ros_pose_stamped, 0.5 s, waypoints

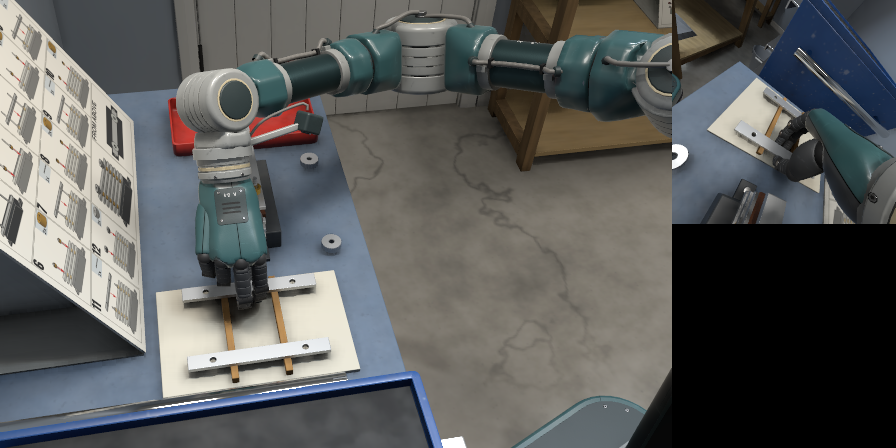R 523 -351 25, 0 1 -100, 39 92 1, 14, tips 15 32 124, 24 62 125, 6 62 126, -10 42 56, -22 42 51. Camera 825 211 782, -42 -56 -72, -82 57 5
pose: {position: {x: 0.5232, y: -0.3513, z: 0.0246}, orientation: {x: 0.201, y: 0.980, z: 0.003, w: 0.000}}
gripper: {position: 0.0144}
thumb: {thumb_x: 0.0152, thumb_y: 0.0322, thumb_z: 0.1240}
index: {index_x: 0.0238, index_y: 0.0616, index_z: 0.1255}
middle: {middle_x: 0.0061, middle_y: 0.0616, middle_z: 0.1256}
ring: {ring_x: -0.0100, ring_y: 0.0420, ring_z: 0.0560}
little: {little_x: -0.0221, little_y: 0.0421, little_z: 0.0507}

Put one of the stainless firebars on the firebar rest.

pose: {position: {x: 0.5232, y: -0.3512, z: 0.0252}, orientation: {x: 0.201, y: 0.980, z: 0.003, w: 0.000}}
gripper: {position: 0.0223}
thumb: {thumb_x: 0.0150, thumb_y: 0.0276, thumb_z: 0.1241}
index: {index_x: 0.0239, index_y: 0.0647, index_z: 0.1255}
middle: {middle_x: 0.0061, middle_y: 0.0647, middle_z: 0.1256}
ring: {ring_x: -0.0105, ring_y: 0.0415, ring_z: 0.0568}
little: {little_x: -0.0214, little_y: 0.0413, little_z: 0.0509}
